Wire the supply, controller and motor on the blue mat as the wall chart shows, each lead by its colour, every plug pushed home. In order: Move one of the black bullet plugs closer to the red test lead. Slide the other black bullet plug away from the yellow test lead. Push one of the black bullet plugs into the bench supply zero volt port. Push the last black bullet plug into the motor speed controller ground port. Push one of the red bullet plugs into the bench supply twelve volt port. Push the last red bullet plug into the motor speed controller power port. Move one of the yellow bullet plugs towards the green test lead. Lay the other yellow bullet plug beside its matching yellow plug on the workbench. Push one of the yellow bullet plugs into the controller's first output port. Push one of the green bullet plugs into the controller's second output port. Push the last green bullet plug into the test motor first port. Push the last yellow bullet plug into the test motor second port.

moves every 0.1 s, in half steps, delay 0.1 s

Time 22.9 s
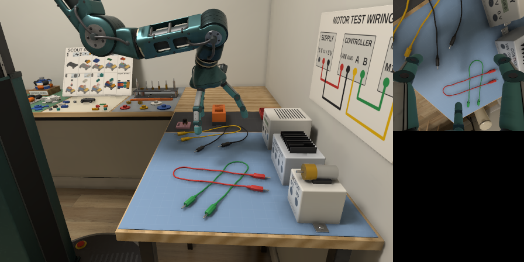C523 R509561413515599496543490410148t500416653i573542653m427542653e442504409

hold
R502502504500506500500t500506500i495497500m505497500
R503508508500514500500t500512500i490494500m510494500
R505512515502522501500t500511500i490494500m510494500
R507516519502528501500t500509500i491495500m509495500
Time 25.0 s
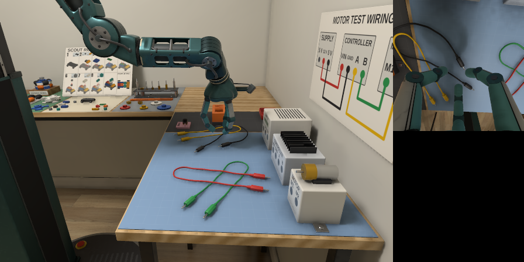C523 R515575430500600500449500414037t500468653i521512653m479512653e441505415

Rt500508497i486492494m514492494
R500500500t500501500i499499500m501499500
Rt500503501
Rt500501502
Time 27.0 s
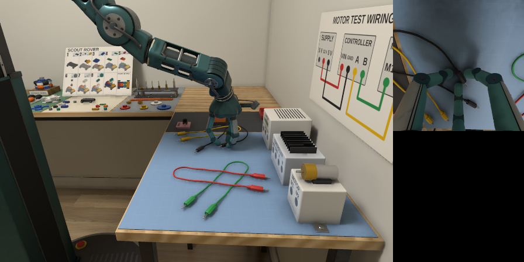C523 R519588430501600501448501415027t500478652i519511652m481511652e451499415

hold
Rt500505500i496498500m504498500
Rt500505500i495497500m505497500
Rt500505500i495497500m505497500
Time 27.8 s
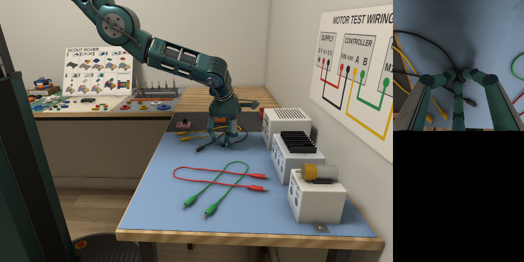C523 R518587430500600500448500415017t500485652i516509653m485509653e451499415

hold
Rt500505498
hold
R500506503
hold
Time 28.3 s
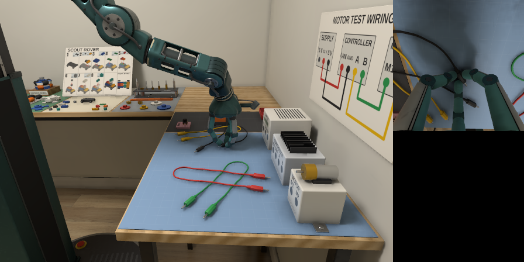C523 R518588430500600500447500415013t500487652i515509653m488507652e451499415

hold
hold
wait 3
R498500499501494496500
R494492498502488489500
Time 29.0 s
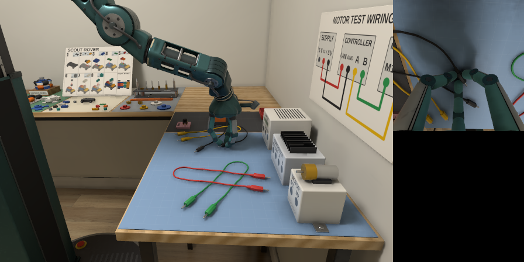C523 R518588430500600500447500415012t500487652i515509653m488507652e451499415

R490486494501478480500
R485484490498468472500i492495496
R484486488496460468500t500503499
R484490488493454468500
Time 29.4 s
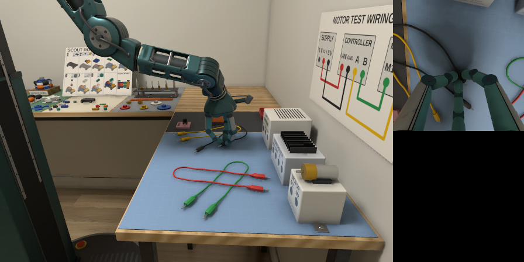C523 R517585429515599501462507408009t500489651i514508653m490506651e440506414

R488494490489454467500
R491498489485454468500
R492500488481452473500
R492502488479450479500
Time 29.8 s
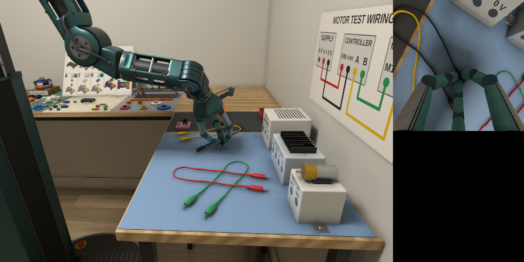C523 R515583426540592503502502400009t500490651i514508653m490506651e429511412

R492504488476450488500
R496502486473450495500
R499502486472450499500
R499502486472450499500
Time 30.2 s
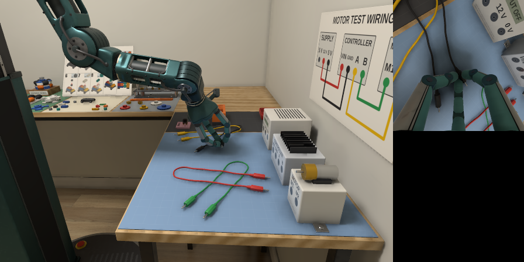C523 R513584423547588503534485407009t500490651i514508653m490506651e430511412

R500498484472450499500
R500498482470450501500
R503496479472452505500
R506498478475456510500
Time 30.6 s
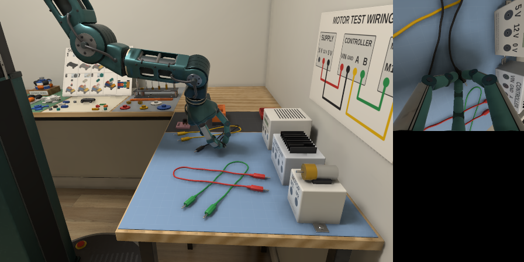C523 R513584420546589502566467432009t500490651i514508653m490506651e435509412

R510506479483468517500
R513512482490484521500
R512512486496494517500
R508508491498498511500
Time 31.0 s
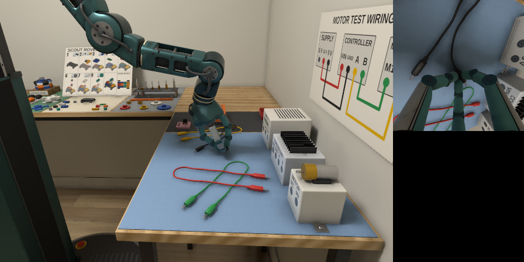C523 R515585415535594500584469455009t500490651i514508653m490506651e451499411

R502504494
R501500496499502504500t500502499
Rt500499499i495497497m500500499
R500500500500500500500t500493501i501500499m495503501
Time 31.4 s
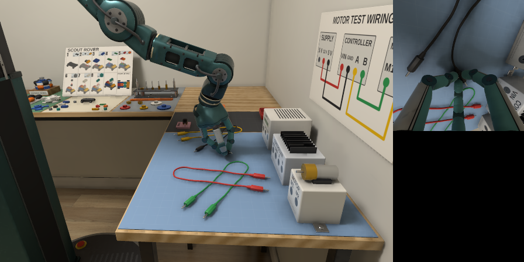C523 R516586413530595500585473456009t500490651i514508653m490506651e455495410

Rt500489501i504502499m492505501
R500500500t500489502i505503500m491505502
Rt500494501
Rm498501501
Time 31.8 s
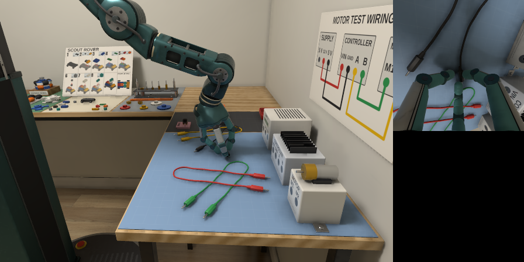C523 R516586414531595500585473456024t500480652i518510652m482510652e455496410

Rt500498500
Rt500497500
hold
hold
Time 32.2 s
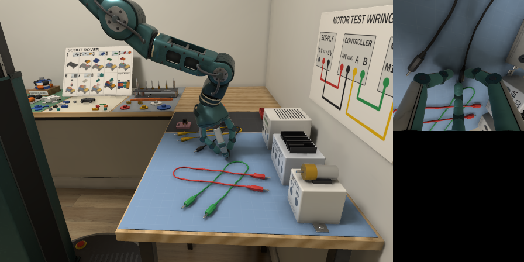C523 R516586413531595500585473456026t500479652i519511652m481511653e455496410

R500496500t500498501
R500490500
R500478500t500500501
R500470500t500501500
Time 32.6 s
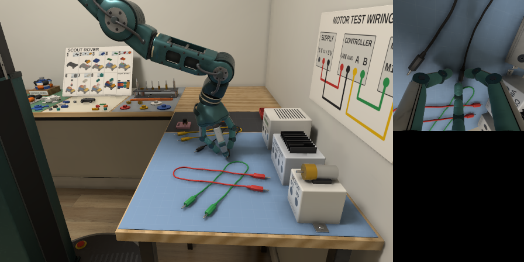C523 R516585414530595500585473456028t500477653i519511652m481511653e453498411

R500466500
R500466500
R500474500t500501500
R500486500
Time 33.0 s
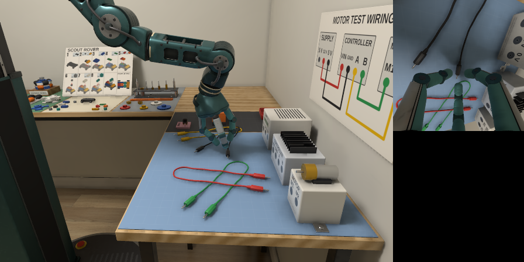C523 R516578414531595500585473456027t500477653i519511652m481511653e450500411

hold
hold
hold
R497500503500514500500
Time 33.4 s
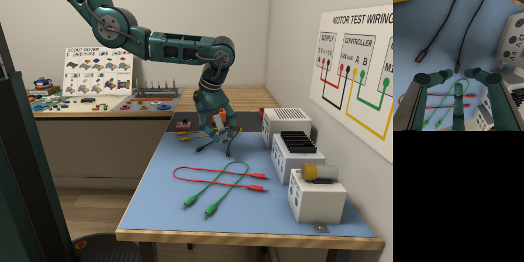C523 R516576414530595500585473456027t500478653i519511652m481511653e449500411

R495502506503530500500
R491502508504544498500
R486502509504552498500
R487502512504556498500
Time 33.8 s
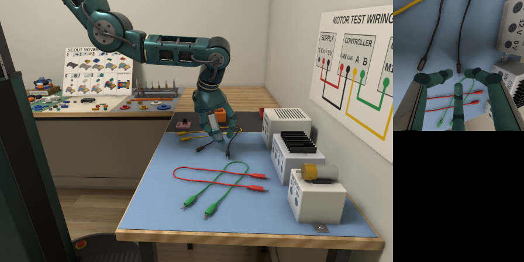C523 R514577415530595494571473435027t500478653i519511652m481511653e446502411

R487502512504558498500
R485500511507558498500
R485500511507558498500
R484500510506558500500
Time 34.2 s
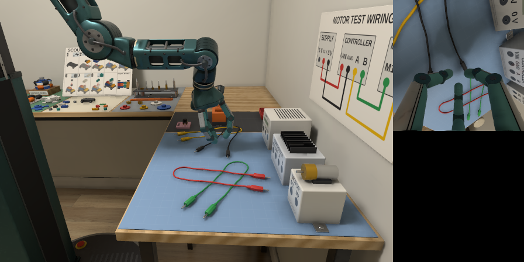C523 R511577417526595485537476410027t500478653i519511652m481511653e438507413

R484498510506558500500
R484496510508558499500
R484498510508558499500
R482498508510558501500
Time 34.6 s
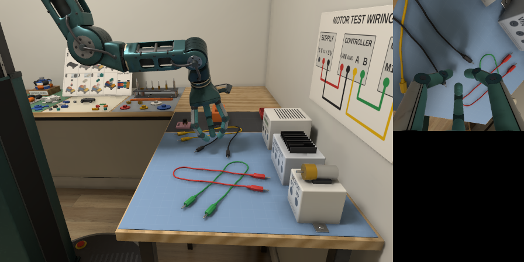C523 R507576419517596480489481402027t500478653i519511652m481511653e429511415

R482498508511558499500
R482498508513558501500
R482498508513558501500
R482496508514556502500
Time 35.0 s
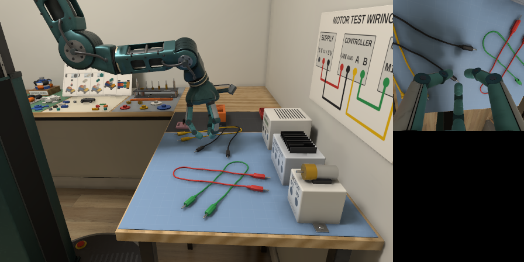C523 R503576421508598483448490415027t500478653i519511652m481511653e423513415

R482498508514556502500
R483498507514556502500
R482498506516554503500
R485498505514546502500
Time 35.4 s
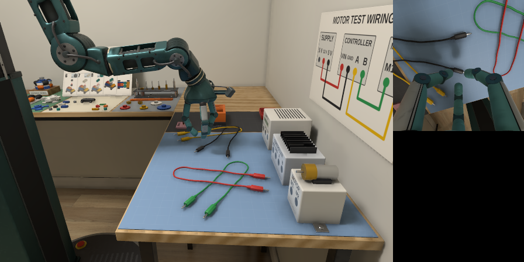C523 R499575423501600493418497443027t500478653i519511652m481511653e418514415

R488500505513538501500
R489500504510530501500
R493500502504522501500
R496500502502512501500
